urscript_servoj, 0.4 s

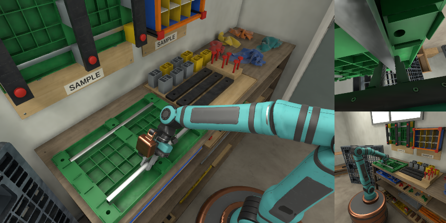R joints -14 -10 129 52 64 -107, 473 270 49, -8 72 -69, -99 -11 -1, 20. Camera 88 510 788, 53 -48 -70, -67 -74 1
servoj([-0.2515, -0.1762, 2.2555, 0.9098, 1.1253, -1.8755])
rq_move(210)

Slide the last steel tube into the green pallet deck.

servoj([-0.2524, -0.1671, 2.2686, 0.9092, 1.1098, -1.8891])
rq_move(233)
